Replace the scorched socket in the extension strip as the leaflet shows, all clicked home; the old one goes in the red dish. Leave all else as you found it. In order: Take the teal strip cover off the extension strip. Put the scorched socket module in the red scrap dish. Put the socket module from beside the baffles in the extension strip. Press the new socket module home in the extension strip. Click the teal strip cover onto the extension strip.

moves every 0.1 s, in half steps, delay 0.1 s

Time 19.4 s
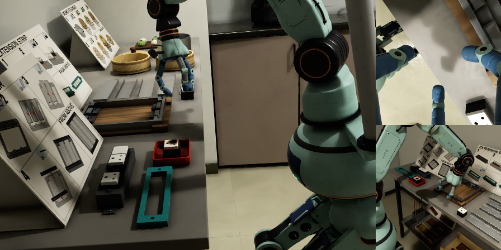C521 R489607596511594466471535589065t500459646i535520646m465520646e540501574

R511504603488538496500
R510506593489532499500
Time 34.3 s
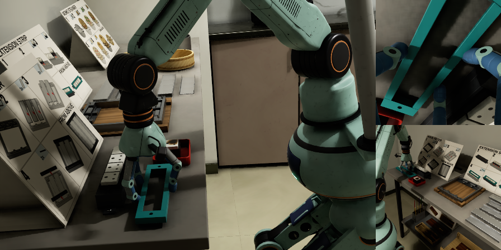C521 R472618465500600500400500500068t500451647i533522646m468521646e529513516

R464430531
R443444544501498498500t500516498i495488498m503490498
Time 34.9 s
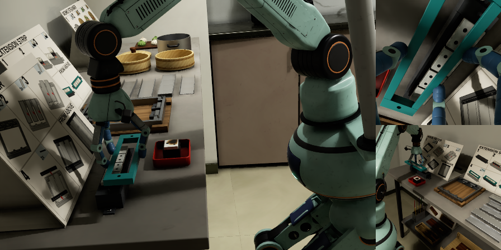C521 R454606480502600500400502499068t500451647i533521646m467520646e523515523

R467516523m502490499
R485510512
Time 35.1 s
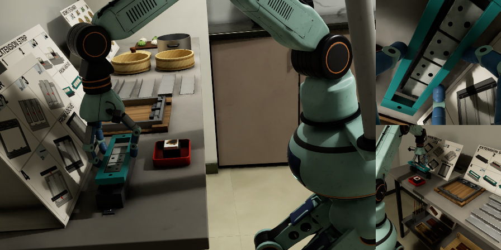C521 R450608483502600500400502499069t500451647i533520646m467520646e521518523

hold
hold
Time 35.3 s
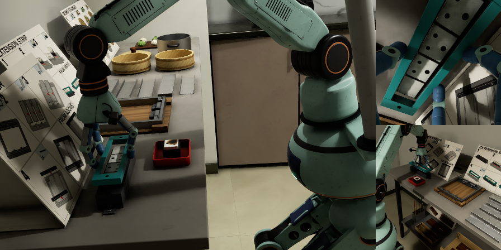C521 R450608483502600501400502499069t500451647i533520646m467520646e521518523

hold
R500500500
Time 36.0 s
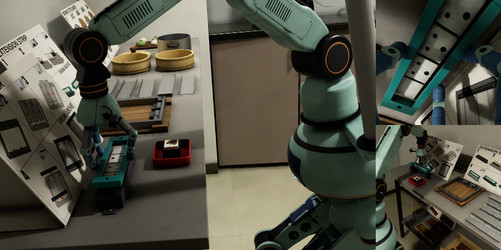C521 R449610484502600502400502499069t500451647i533520646m467520646e520519523

R500510500
R500512500
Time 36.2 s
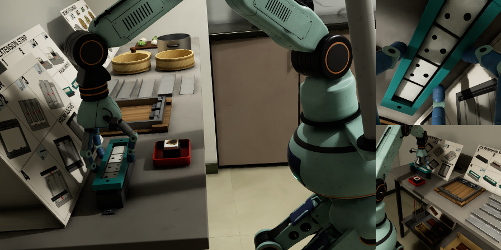C521 R449611484502600502400502499069t500451647i533520646m467520646e519520522

R500512500i496489498m501490498
R500510500
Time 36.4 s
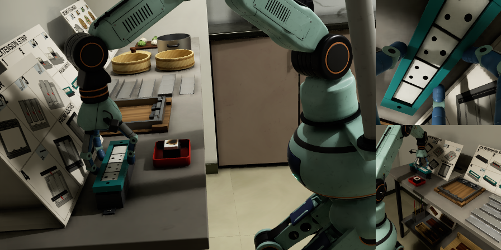C521 R449613484502600502400502499069t500451647i533520646m467520646e519520522

R500510500
R500510500
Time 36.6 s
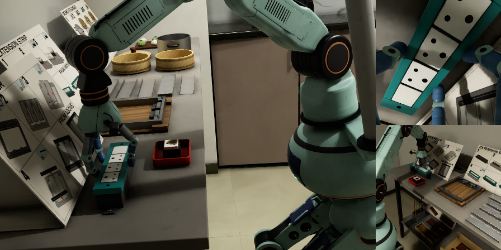C521 R449614483502600502400502499069t500451647i533520646m467520646e519520522

R500514500
hold
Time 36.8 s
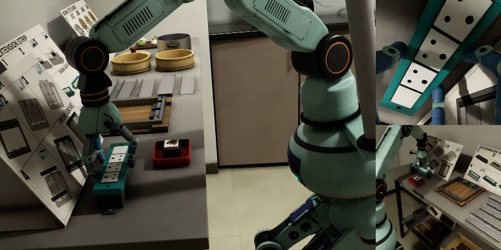C521 R449614483502600502400502499069t500451647i533520646m467520646e519521522

hold
R501508503t500513498i496494499m502495499
R501504503t500504500i499497500m500498500
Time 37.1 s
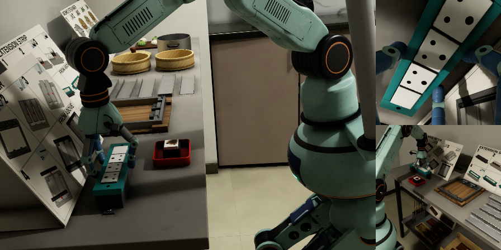C521 R449614483502600501400502499069t500450647i533521646m467520645e519520522

R500502500t500499500i501500500m499500500
R500502500t500497500i503501500m497501500
R500500500t500495500i504502500m495502500
R502496501t500489500i516508501m483508501
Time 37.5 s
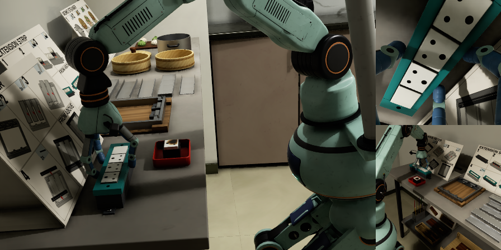C521 R449614483502600502400502499073t500448647i535522646m466521645e519520522

R502476501t500492500i517508501m483508501
R502454501t500499500i511505501m489506501
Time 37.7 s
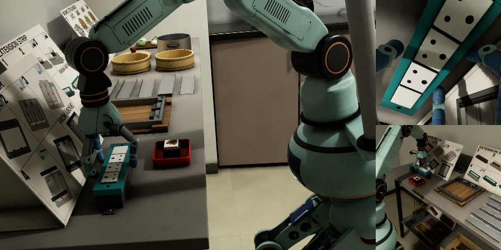C521 R449613484502600502400502499089t500441647i542526647m457525646e519520522

R509432505499500502500t500504500i503501500m497502500
R521418511
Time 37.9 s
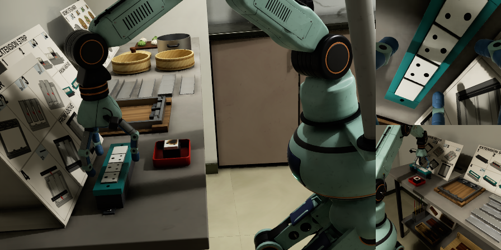C521 R450607484502600502400502499100t500441647i550529647m450529647e522516524

R534422518497500501500
R542434520
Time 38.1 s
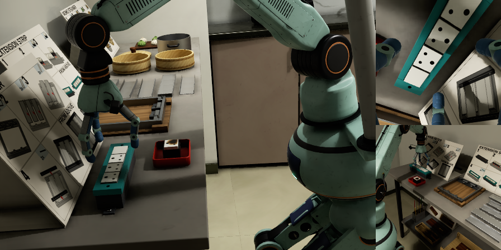C521 R453598485501600501400501499098t500443647i549529647m451529647e527511527

R539452520
R530468516500502500500
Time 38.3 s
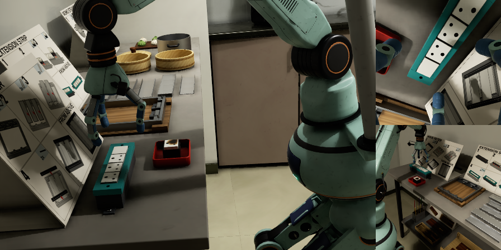C521 R457591487500600500400500499098t500443647i549529647m451529647e531506529

R516484508
R505496503
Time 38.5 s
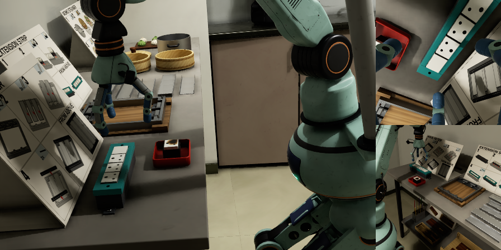C521 R460588489500600500400500500098t500443647i549529647m451529647e534504531

R500500500
hold
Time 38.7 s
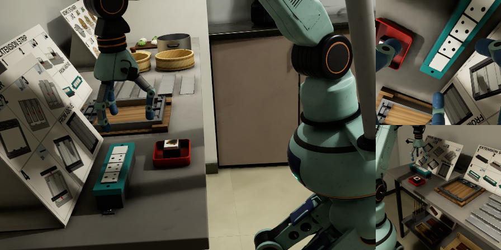C521 R461588489500600500400500500098t500443647i549529647m451529647e534504531

hold
hold
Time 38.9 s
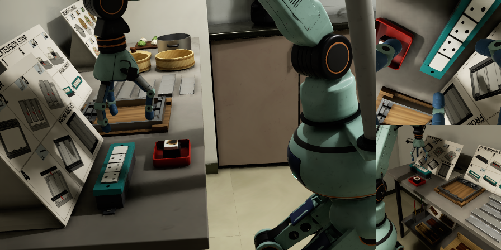C521 R461588489500600500400500500098t500443647i549529647m451529647e534504531

hold
hold
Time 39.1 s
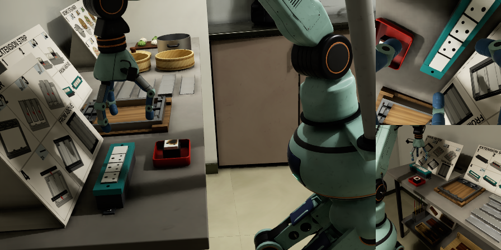C521 R461588489500600500400500500098t500443647i549529647m451529647e534504531

hold
hold
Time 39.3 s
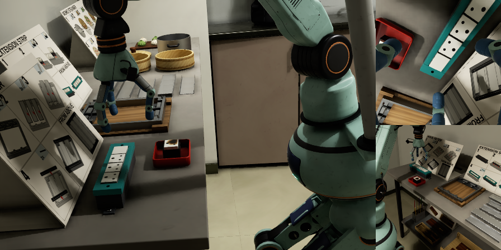C521 R460588489500600500400500500098t500443647i549529647m451529647e534504531

hold
hold
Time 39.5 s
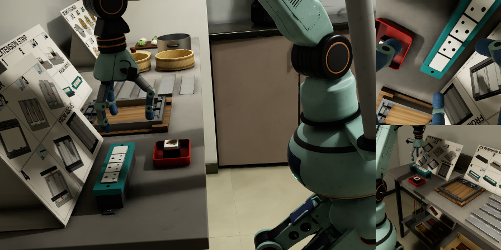C521 R460588489500600500400500500098t500443647i549529647m451529647e534504531

done
